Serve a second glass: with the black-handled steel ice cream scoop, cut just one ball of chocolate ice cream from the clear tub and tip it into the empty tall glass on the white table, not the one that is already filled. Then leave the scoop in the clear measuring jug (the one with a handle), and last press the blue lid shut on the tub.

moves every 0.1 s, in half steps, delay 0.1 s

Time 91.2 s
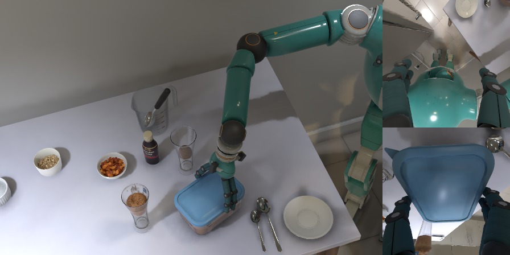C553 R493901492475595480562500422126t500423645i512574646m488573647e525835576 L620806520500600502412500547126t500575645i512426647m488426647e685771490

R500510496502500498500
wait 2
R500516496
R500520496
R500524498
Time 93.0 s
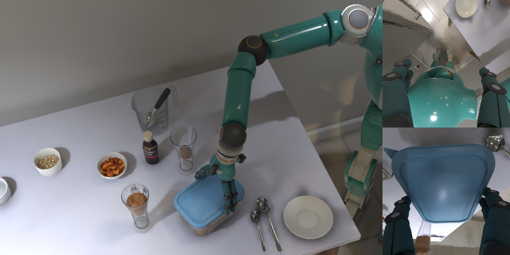C553 R493901491475595482562501422126t500423644i512574646m488573647e526836574 L620806521500600502412500547126t500575645i512426647m488426647e685771490

R500494500
hold
Rt500526506i500482505m500480505
hold
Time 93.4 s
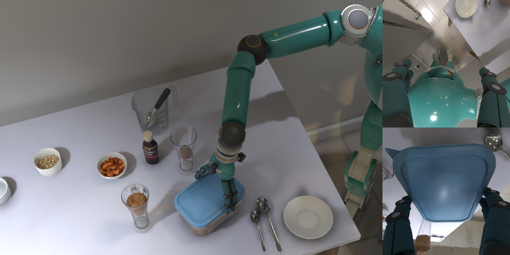C553 R493900491476595481562501422126t500423645i512574646m488574647e525835574 L620806520500600502412500547126t500575645i512426647m488426647e685771490

R500498500
R500490502500500502500
R502484502500500504500
R500498502
R500516500
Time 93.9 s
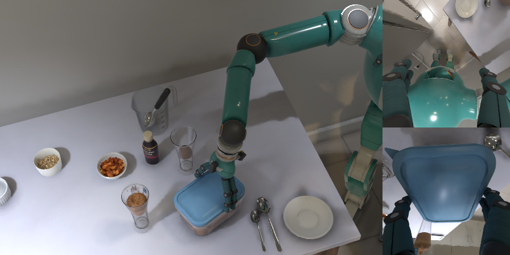C553 R493898491474595481562501422126t500423645i512574646m488573647e525834575 L620806520500600502412500547126t500575645i512426647m488426647e685771490

R500524500
R500518500
R500510500
hold
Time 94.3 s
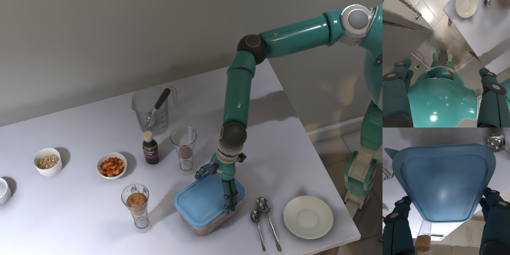C553 R493901491474595481562501422126t500423644i512574646m488573647e525835575 L620806520500600502412500547126t500575645i512426647m488426647e685771490

hold
R500512500
R500518500
R502522502
R502526502
R500530502
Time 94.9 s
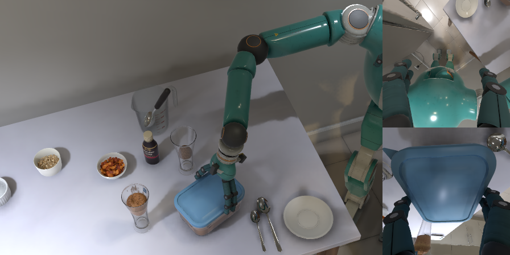C553 R493901491473594481562502422126t500423644i512574646m488573647e525836575 L621806521500600502412499547126t500575645i512426647m488426647e685771490

R500534502
R502534504
R502534504
hold
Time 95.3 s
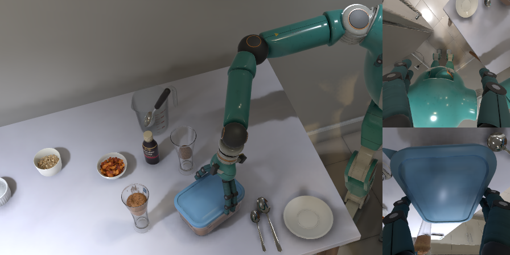C553 R493902491473594480562501422126t500422644i512574646m488573647e525836575 L621806521500600502412499547126t500575645i512426647m488426647e685771490

hold
R500538504
R500542504
R500546504
R502548506
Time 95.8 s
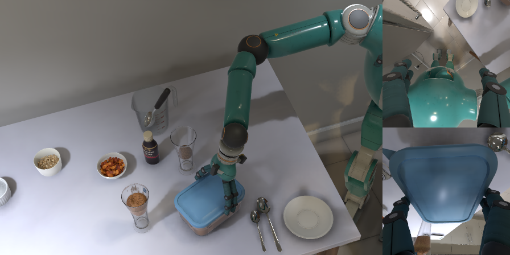C553 R493902491473594480562501422126t500422644i512574646m488573646e525836575 L621806521500600502412499547126t500575645i512426647m488426647e685771490

hold
hold
hold
R500530504t500514505i500492503m500490503
R500520502t500499500i500500501m500500501
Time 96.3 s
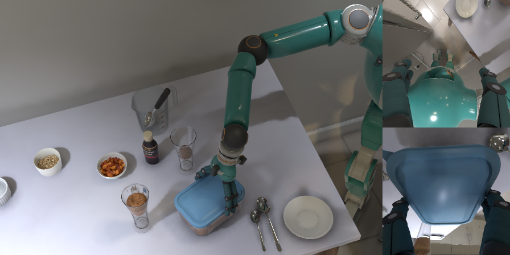C553 R493904491473594480562501422126t500422643i512575645m488574646e525837575 L621806521500600502412499547126t500575645i512426647m488426647e685771490

R500512500t500498500i500501500m500501500
R500502498t500498499i500501500m500502499
R500494498t500498499i500501500m500502499
R500494498t500495497i500505497m500506496
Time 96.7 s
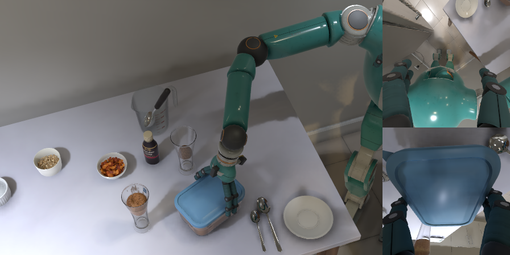C553 R493904491474595481562501422126t500418642i512578644m488577645e525837574 L620806520500600502412500547126t500575645i512426647m488426647e685771490

R500484500i500506496m500506496
R500472500t500498498i500504497
R500464500t500501500m500502499
R502464500
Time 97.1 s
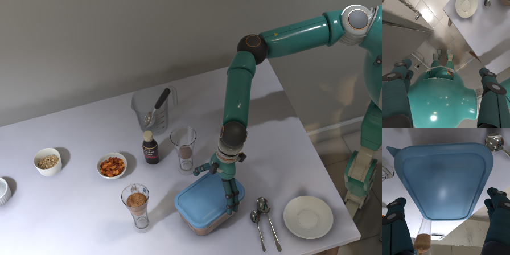C553 R493899491474595481562501422126t500414639i512583641m488583641e525835574 L620806520500600502412500547126t500575645i512426647m488426647e685771490

R500478500t500501501
Ri500499500
R500502500
Rt500501500
Rt500506503i500498502m500495503
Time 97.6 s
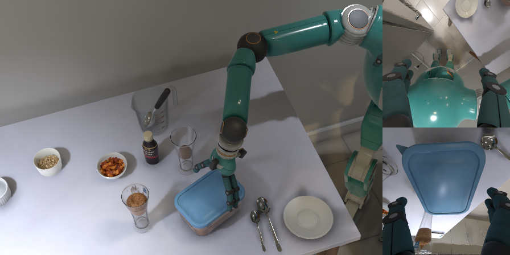C553 R493895491474595481562501422126t500415640i512583641m488583641e525833575 L620806520500600502412500547126t500575645i512426647m488426647e685771490

R496502498502500498500t500513505i500491505m500487505
R494502494502500496500t500511505i500490506m500487505
R494502492502500494500t500508503i500489504m500490503
R494504494502500494500i500490502m500493501
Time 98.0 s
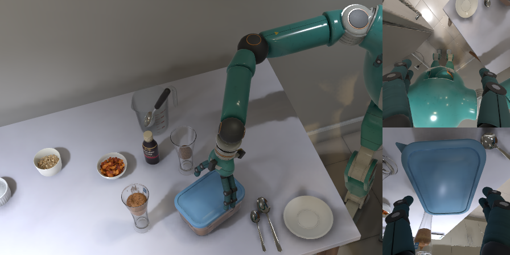C553 R492895490476595482562501422126t500427645i512575646m488572646e526833573 L620806520500600502412500547126t500575645i512426647m488426647e685771490

R492504494502500496500t500503500i500489500m500495500
R492502494502500496500t500504500i500496500m500495500
R492502494502500494500i500496500m500496500
R492502494502500494500t500503500i500498500m500497500
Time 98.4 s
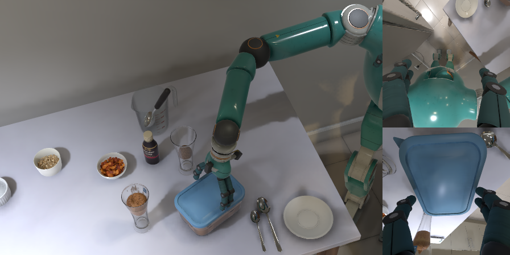C553 R491895489480597483562499422116t500432646i512564647m488564647e527834570 L620806520500600502412500547126t500575645i512426647m488426647e685771490

R492502494502500496500t500503500
R494502494502500496500t500504500
R494506496502502496500t500505501i500496501m500495501
R494510496502502496500t500502500i500500499m500500499
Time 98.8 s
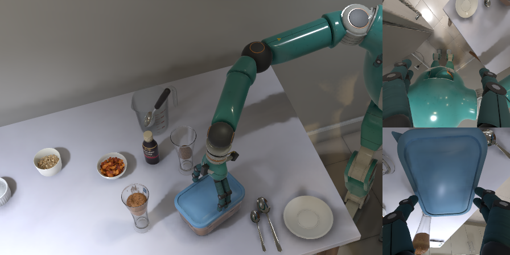C553 R489896488483597485562498422109t500436646i512562647m488562647e528835566 L620806520500600502412500547126t500575645i512426647m488426647e685771490

R496514496502500498500t500505501i500496501m500495501
R498516500t500499499i500502499m500502499
R500520502m500502500
R502524504
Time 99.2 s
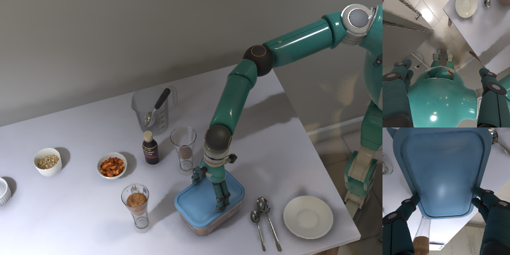C553 R489898488484598486562498421104t500439646i512560647m488560647e529836564 L620806520500600502412500547126t500575645i512426647m488426647e685771490

R500530506
R500536506t500498500i500502500
R500544508t500497500
R500550510
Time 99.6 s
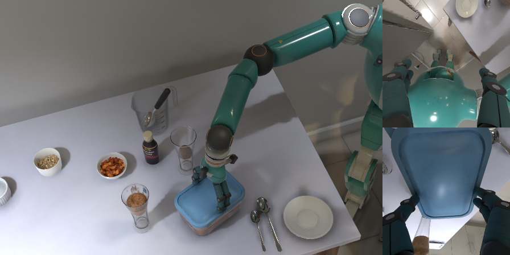C553 R489898488483597485562498422106t500438645i512561646m488562647e529836564 L621806521500600502412499547126t500575645i512426647m488426647e685771490

Rt500497500
Ri500503501
Rt500496500
hold
R500548508t500492500i500506501m500503500
R500526504t500483499i500516500m500512500
R500504500t500476494i500527493m500519495
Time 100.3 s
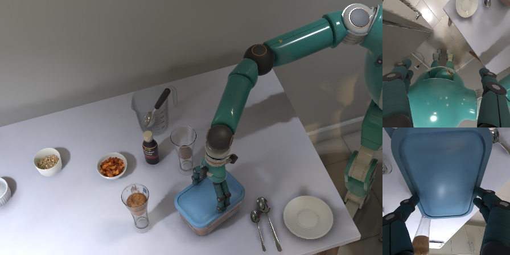C553 R489898488483597484562498422106t500438645i512561647m488563647e529837565 L621807521500600502412499547126t500575645i512426647m488426647e685771490

R498494500t500473490i500532488m500516495
R498490500t500474489i500537483
R502488502500500504500t500474488i500541480
R508494504498500504500t500494497i500509494
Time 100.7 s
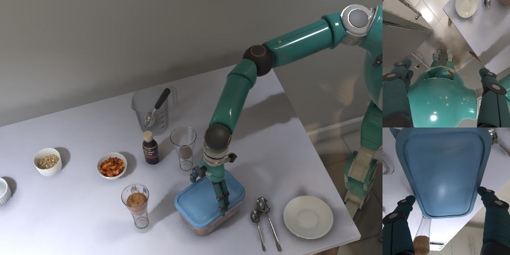C553 R488897488485598486562498421126t500421642i512580644m488581643e529836564 L620806520500600502412500547126t500575645i512426647m488426647e685771490

R508502508498500506500t500501502i500492504
R508504506498500506500t500503503i500488507
R508502506496500504500i500492504e492490520
R508502506496500504500
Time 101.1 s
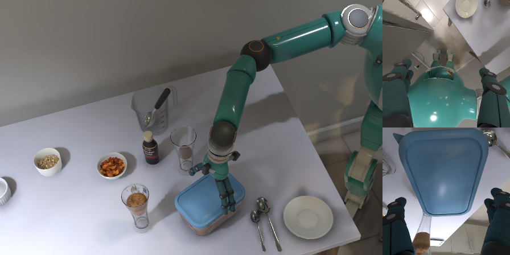C553 R490896489481597484562499422126t500415640i512587640m488582642e527835568 L620806520500600502412500547126t500575645i512426647m488426647e685771490

R508502506496500504500
R510504506498500504500
R508502506498500506500
R508504506498500506500
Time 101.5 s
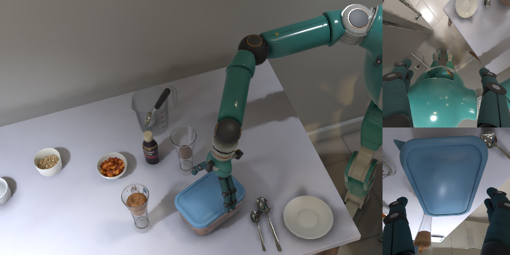C553 R492896490478596481562499422126t500416641i512582642m488582642e526833573 L620806520500600502412500547126t500575645i512426647m488426647e685771490

R506512506498500504500
R504518504
R502524500
R500524498
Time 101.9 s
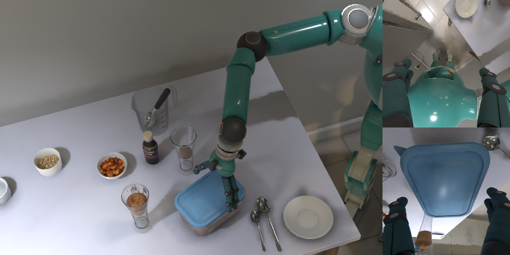C553 R493897491475595480562500422126t500416641i512582642m488582642e525833575 L620806520500600502412500547126t500575645i512426647m488426647e685771490

R500516500
hold
hold
hold
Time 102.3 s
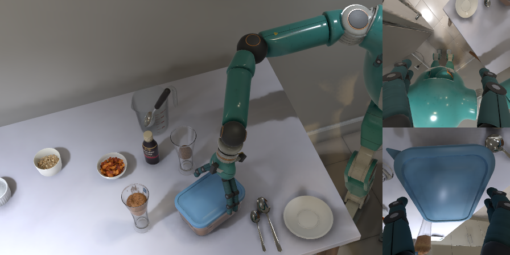C553 R493901491475595480562500422126t500416641i512582642m488582642e525835575 L620806520500600502412500547126t500575645i512426647m488426647e685771490

Rt500506504i500496503m500494504
hold
Rt500507503i500495503m500493504
Rt500506502i500494503m500491502
Ri500494502m500492501
